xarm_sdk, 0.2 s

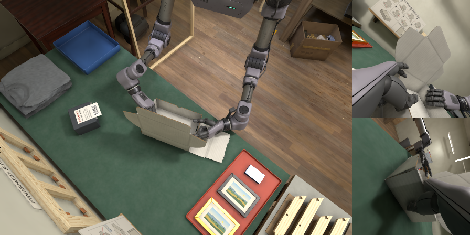R 554 -173 32, 56 12 -82, 3 99 16, 4, tips 17 52 123, 23 71 124, 5 72 125, -13 74 122, -35 79 110. L 525 67 88, -5 -99 -12, -99 6 -11, 74, tips 15 -33 124, 29 -130 110, 5 -115 126, -11 -32 67, -26 -31 62. Base. Camera 965 110 1047, -41 -13 -90, -35 94 3
right.set_servo_cartesian([554.0, -172.5, 32.3, 169.1, 33.2, 172.4])
right.set_gripper_position(37)
right.move_thumb(16.7, 52.3, 123.0)
right.move_index(22.7, 71.2, 123.9)
right.move_middle(5.0, 71.8, 125.4)
right.move_ring(-13.2, 74.1, 121.6)
right.move_little(-34.8, 79.2, 109.9)
left.set_servo_cartesian([524.6, 67.2, 87.9, -137.9, -80.9, -135.2])
left.set_gripper_position(659)
left.move_thumb(14.9, -33.1, 124.0)
left.move_index(28.6, -129.7, 110.4)
left.move_middle(5.0, -115.4, 125.6)
left.move_ring(-10.6, -32.5, 67.4)
left.move_little(-25.7, -31.4, 62.1)
base.move(0.0, 0.0, 0.0)

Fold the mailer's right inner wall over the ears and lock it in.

right.set_servo_cartesian([554.2, -171.8, 23.6, 167.6, 35.3, 171.8])
right.set_gripper_position(0)
right.move_thumb(21.1, 82.9, 104.2)
right.move_index(22.7, 65.6, 123.1)
right.move_middle(5.0, 61.5, 121.3)
right.move_ring(-13.1, 69.0, 120.3)
right.move_little(-35.6, 79.0, 109.9)
left.set_servo_cartesian([521.3, 70.4, 100.5, -138.9, -81.4, -134.0])
left.set_gripper_position(681)
left.move_thumb(15.0, -36.6, 124.0)
left.move_index(28.2, -129.2, 110.7)
left.move_middle(5.0, -126.9, 119.5)
left.move_ring(-10.6, -32.5, 66.8)
left.move_little(-25.4, -31.4, 62.1)
base.move(0.1, -0.1, 0.0)
